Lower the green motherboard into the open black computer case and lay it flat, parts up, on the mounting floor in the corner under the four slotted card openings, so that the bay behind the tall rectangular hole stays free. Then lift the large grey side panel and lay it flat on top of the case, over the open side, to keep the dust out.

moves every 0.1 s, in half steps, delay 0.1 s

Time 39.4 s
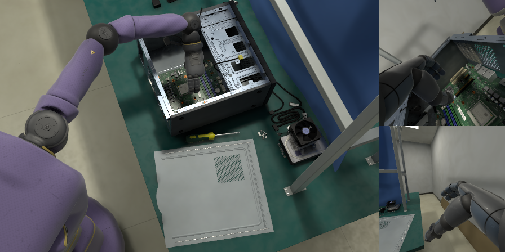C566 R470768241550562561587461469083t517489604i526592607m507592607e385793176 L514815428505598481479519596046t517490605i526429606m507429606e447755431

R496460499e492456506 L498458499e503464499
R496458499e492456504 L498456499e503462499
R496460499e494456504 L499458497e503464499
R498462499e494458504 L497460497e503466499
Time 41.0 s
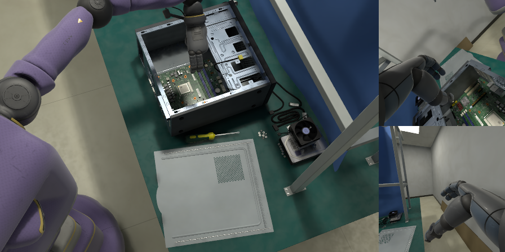C566 R471733240549562561587462469083t517489604i526592607m507592607e379754179 L514780428505598481479519596046t517490605i526429606m507429606e447723430

R499482497e495474502 L498482499e506482496
R499492497e497488501 Le503496497
L497496497
hold
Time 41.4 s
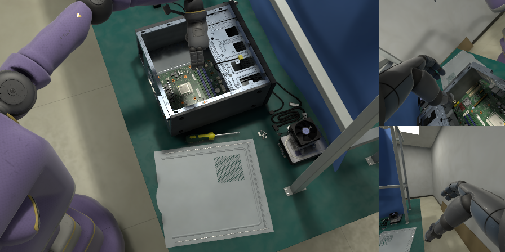C566 R471731240549562561587462469083t517489604i526592607m507592607e378751179 L514778428504598481478519596046t517490605i526429606m507429606e447721430

R496494499500500500500 L498492499500500500500
hold
L496498494
L494502475503500499500
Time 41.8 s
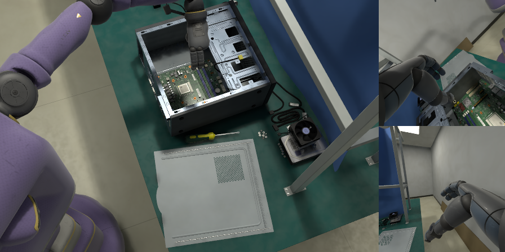C566 R471731240549562561587462469083t517489604i526592607m507592607e378751179 L514778428504598481478519596046t517490605i526429606m507429606e447720430

L494506451506500496500
L492512427506500494500
L490516409507502492500
R496498499 L489520399510502491500
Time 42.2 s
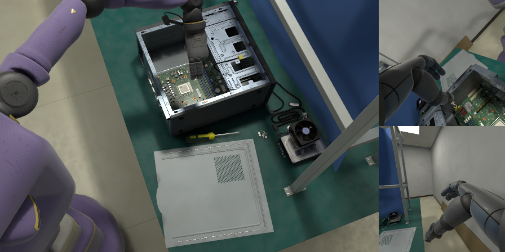C566 R471731240549562561587462469083t517489604i526592607m507592607e378751179 L513781413508599486480515597046t517490605i526429606m507429606e441716433

L489520394510500491500
L489520394508500490500
L487522398508500490500
L487528398510502491500
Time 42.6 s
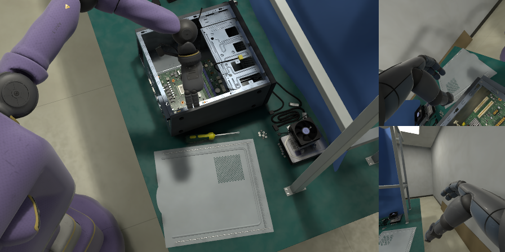C566 R471731240549562561587462469083t517489604i526592607m507592607e378751179 L511786393514599492481511598046t517490605i526429606m507429606e439714434

L487532400509502493500
L484538403507500492500
L482542407507500492500
L479548410506500494500
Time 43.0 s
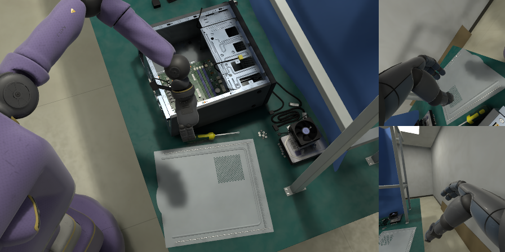C566 R471731240549562561587462469083t517489604i526592607m507592607e378751179 L508794372520598498482505598046t517490605i526429606m507429606e445719431

L479552410506500494500
L477556415506500494500
L476558419506500494500
L478560420506500494500
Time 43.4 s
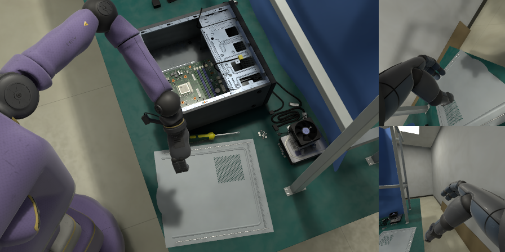C566 R471731240549562561587462469083t517489604i526592607m507592607e378751179 L504806352524597502483502598046t517490605i526429606m507429606e453731425

L477560422506498494500
L476562419506498494500
L476562424506500494500e512584447
L482564438505500493500
